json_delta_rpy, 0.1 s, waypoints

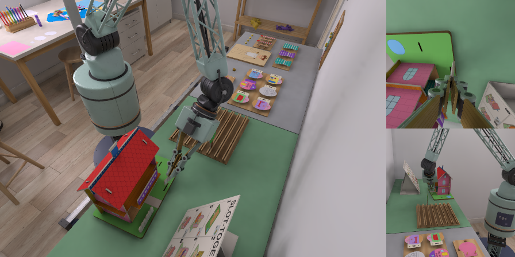R 44 -673 85, -60 -15 -79, 38 -92 -11, 3. Base. Camera -133 -1080 790, 37 57 -73, 85 -52 2

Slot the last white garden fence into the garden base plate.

{"arm": {"position": {"x": -27.1, "y": -5.1, "z": -5.0}, "rotation": {"roll": -0.3, "pitch": 2.6, "yaw": 12.6}, "grip": 0.00}, "base": {"forward": 0.1, "left": 0.1, "turn_left": 0.0}}
